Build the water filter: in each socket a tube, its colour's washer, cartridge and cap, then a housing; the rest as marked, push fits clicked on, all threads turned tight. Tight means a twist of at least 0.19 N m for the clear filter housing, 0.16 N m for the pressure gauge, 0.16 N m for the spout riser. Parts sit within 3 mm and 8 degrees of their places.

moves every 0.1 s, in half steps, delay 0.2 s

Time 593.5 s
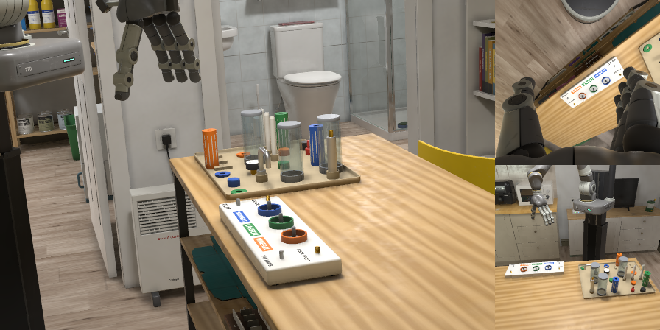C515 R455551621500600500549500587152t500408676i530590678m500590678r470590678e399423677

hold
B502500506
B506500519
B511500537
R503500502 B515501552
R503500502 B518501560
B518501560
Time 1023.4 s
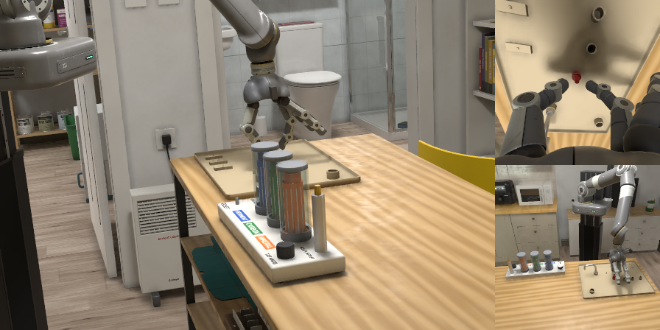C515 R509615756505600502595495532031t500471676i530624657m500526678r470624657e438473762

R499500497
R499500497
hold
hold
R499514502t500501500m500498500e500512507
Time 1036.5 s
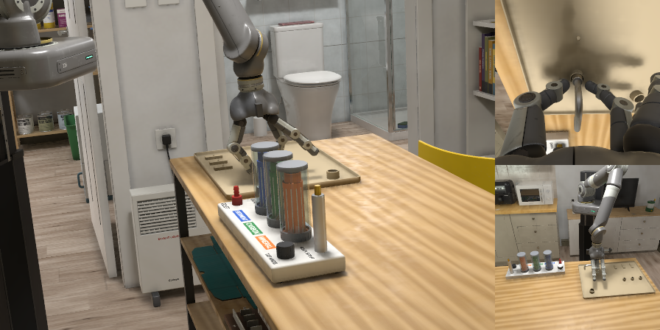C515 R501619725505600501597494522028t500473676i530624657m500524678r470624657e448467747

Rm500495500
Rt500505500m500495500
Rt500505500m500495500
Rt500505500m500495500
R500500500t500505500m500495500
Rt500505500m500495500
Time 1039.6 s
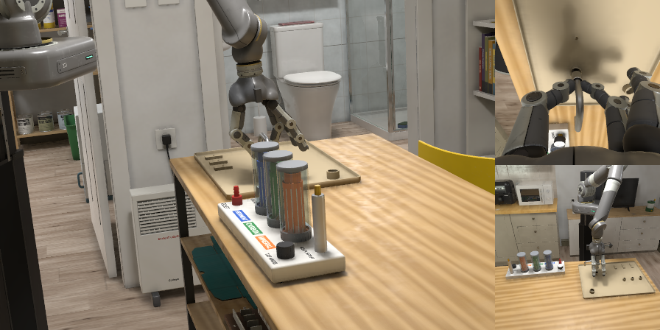C515 R501606724506600501597494522005t500485675i530596676m500513678r470597676e439457747

R511398428e472446462
R515420407e490460453
R517440389497498501500e509474446
R519460381e523486443
R522476376e533498443
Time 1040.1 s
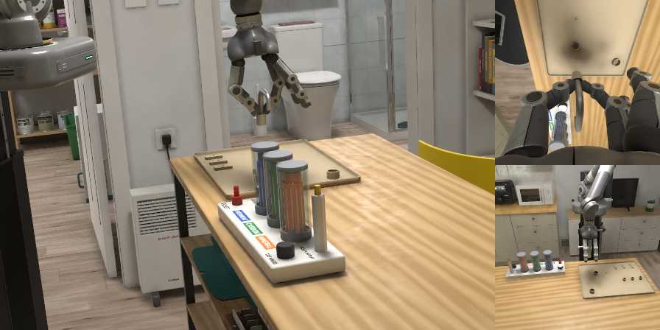C515 R504579706507600501597493522005t500485675i530596676m500513678r470597676e434443736

R520488374498500499500e541508441
R520494374
R520494374497500498500
R520494374
R520494374498498499500e540524435
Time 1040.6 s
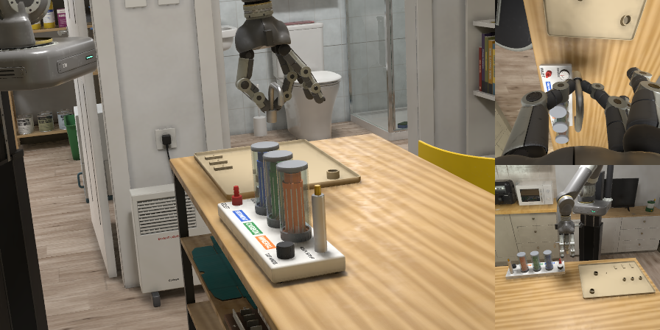C515 R510574672507600500597493523005t500485675i530596676m500513678r470597676e445445718

R520496374498498499500
R520496374
R520494374497500498500
R518494373e529536426
R519496376e527542422
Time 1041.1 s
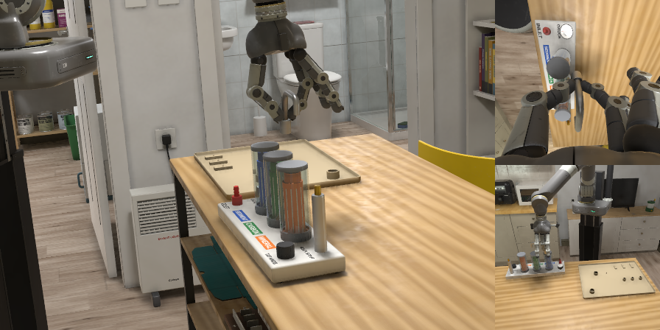C515 R515573637507600499597493524005t500485675i530596676m500513678r470597676e455452698

R522498376e523548417
R520500374497498498500e518552414
R518506378e514556413
R517512387e509562413
R514516409e505556427
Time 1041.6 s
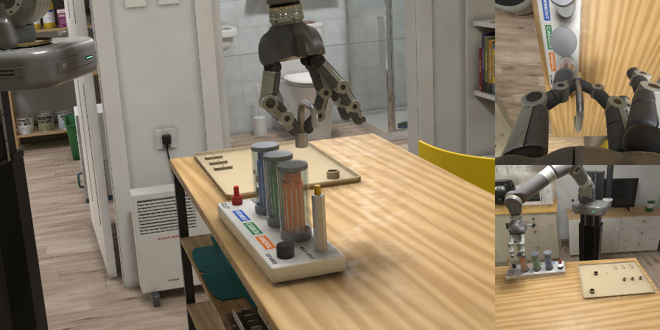C515 R521573602508600498597493525005t500485675i530596676m500513678r470597676e461467674

R511514440
R507510471498500496500
R503510492
R500510500
R500510500
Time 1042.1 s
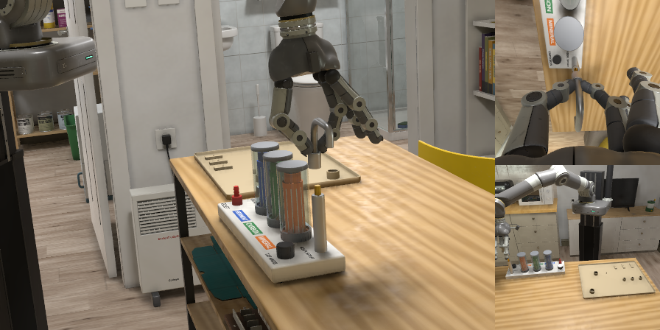C515 R524576584509600497596492525005t500485675i530596676m500513678r470597676e462477661

R500508500
hold
hold
hold
R499512502497500498500
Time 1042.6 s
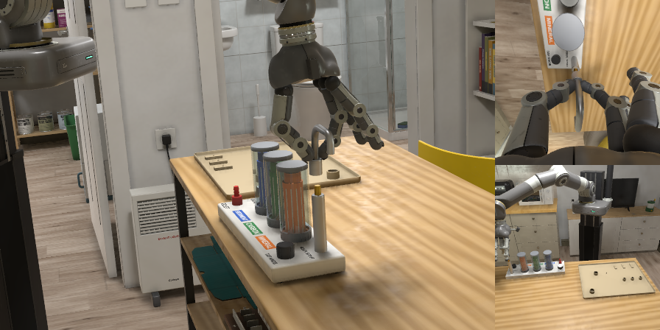C515 R524579584509600497596492525005t500485675i530596676m500513678r470597676e462478662

R498526503495500497500
R501528503
R500526500498500499500
R500524500
R499528502t500524488i500499501
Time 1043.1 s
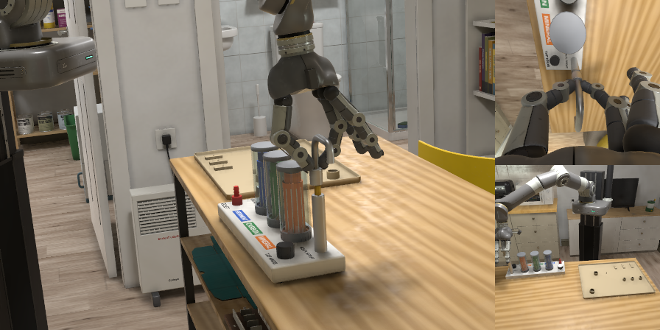C515 R524584584511599494596491525005t500486675i530596676m500514677r470597676e463478663

R500528500
R498528499t500525487m500460476
hold
hold
R500512500
R500496500
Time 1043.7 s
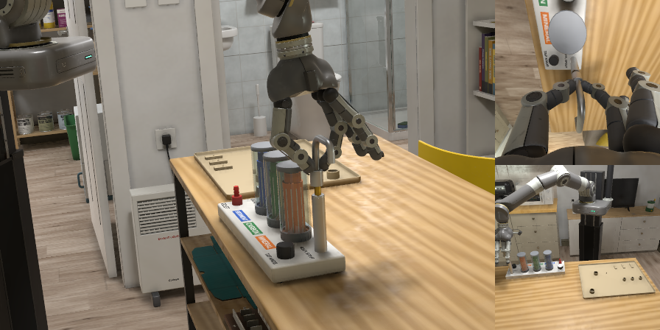C515 R524584584512599494596490526004t500487674i530595677m500514677r470597676e463478663

R500482500
R498470499
R497476501
hold
hold
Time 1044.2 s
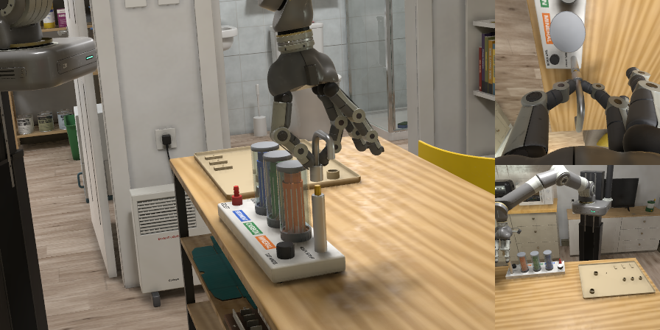C515 R523580584511599494596491525005t500486674i530595677m500514677r470597676e462476663

hold
R500512500495500497500e507504512
R499524497492500495500
R501528498
R499524497497500498500
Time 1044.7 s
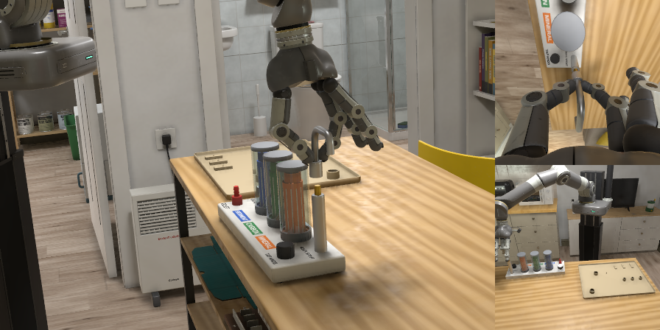C515 R523582584512599492596490526005t500486674i530595677m500514677r470597676e463476665

R498524499
R499522502
R500514500
hold
hold
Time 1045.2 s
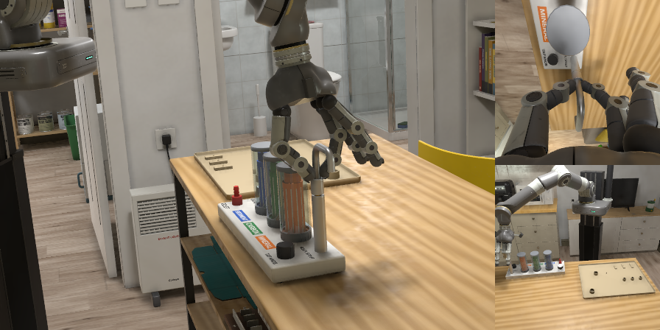C515 R523587584514599490596489526005t500486674i530595677m500514677r470597676e463478665

R499512502
R499520502
R500526500
R500532500
R499536502
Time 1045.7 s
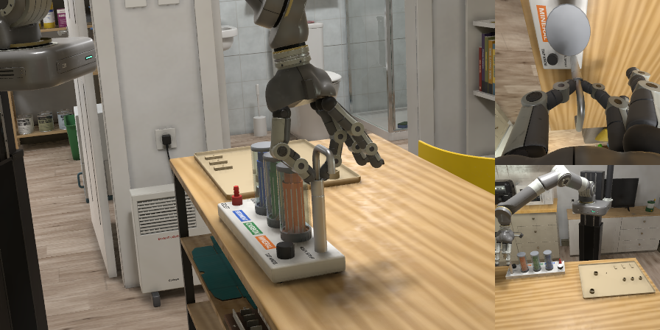C515 R524588583514598490596489526004t500487674i530595677m500514677r470597676e463478664

R499542502
R501542503
R501542503
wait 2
R501532503
R501522503
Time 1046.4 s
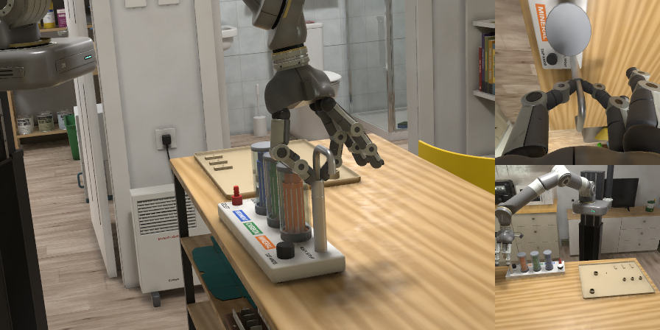C515 R523588583515598489596488526004t500487673i530595677m500515676r470597676e463478664

R501514503
R501504503
R501498503
R502496501
R501494503
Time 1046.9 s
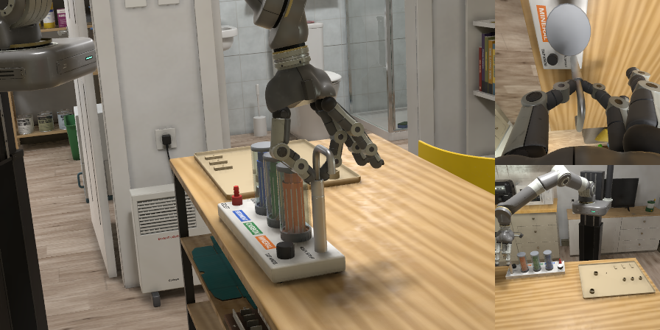C515 R523588583514599490596489526005t500487674i530595677m500514677r470597676e463478664

hold
hold
R499498502t500519491m500468484
R500500500t500507497m500489496
Rt500499500m500501500
R499502502t500498500m500502500
